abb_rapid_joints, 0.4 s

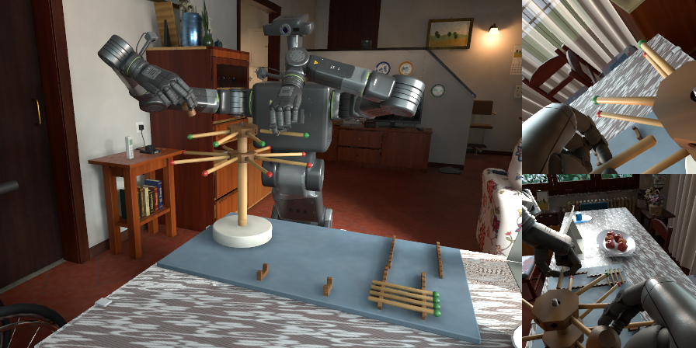R joints 98 44 -68 64 136 -94 -13, 489 -202 409, -51 40 -76, 53 84 8, 30, tips 15 25 125, 24 70 125, 6 69 126, -10 43 56, -22 42 51. L joints 102 28 -73 117 69 -100 78, 435 47 327, 0 1 -100, -100 9 0, 0, tips 18 -36 106, 19 -56 107, 7 -45 63, -10 -43 56, -21 -40 52. Torso joints 272. Base. Camera 1423 279 476, -93 -27 -24, -28 96 1
T_ROB_R: MoveAbsJ [98.5,44.3,-68.2,63.6,136.0,-94.2,-12.8], vmax, fine, tool0;
T_ROB_R: g_MoveTo 29.5;
T_ROB_R: Set_thumb [15.3,24.9,124.5];
T_ROB_R: Set_index [23.7,69.5,125.4];
T_ROB_R: Set_middle [6.3,69.4,125.5];
T_ROB_R: Set_ring [-9.7,43.5,55.5];
T_ROB_R: Set_little [-21.9,41.5,50.9];
T_ROB_L: MoveAbsJ [101.8,28.4,-73.2,116.9,68.9,-100.3,77.7], vmax, fine, tool0;
T_ROB_L: g_MoveTo 0.0;
T_ROB_L: Set_thumb [17.7,-36.4,105.7];
T_ROB_L: Set_index [19.0,-56.2,107.4];
T_ROB_L: Set_middle [6.6,-45.1,63.1];
T_ROB_L: Set_ring [-10.2,-42.7,56.5];
T_ROB_L: Set_little [-21.1,-39.8,52.4];
Set_torso [271.7];
Set_base [0.0,0.0,0.0];

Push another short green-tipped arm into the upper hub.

T_ROB_R: MoveAbsJ [98.7,44.3,-68.2,63.5,136.0,-94.3,-12.7], vmax, fine, tool0;
T_ROB_R: g_MoveTo 15.0;
T_ROB_R: Set_thumb [15.9,36.9,121.7];
T_ROB_R: Set_index [22.6,64.4,123.8];
T_ROB_R: Set_middle [6.2,63.6,123.8];
T_ROB_R: Set_ring [-9.8,42.8,55.8];
T_ROB_R: Set_little [-21.5,41.5,50.9];
T_ROB_L: MoveAbsJ [103.7,26.6,-75.2,116.2,69.2,-101.2,81.2], vmax, fine, tool0;
T_ROB_L: g_MoveTo 0.2;
T_ROB_L: Set_thumb [18.5,-42.2,102.9];
T_ROB_L: Set_index [19.6,-51.7,105.0];
T_ROB_L: Set_middle [6.6,-44.4,62.7];
T_ROB_L: Set_ring [-10.6,-42.3,55.6];
T_ROB_L: Set_little [-21.1,-40.6,52.0];
Set_torso [270.4];
Set_base [0.0,-0.1,0.0];
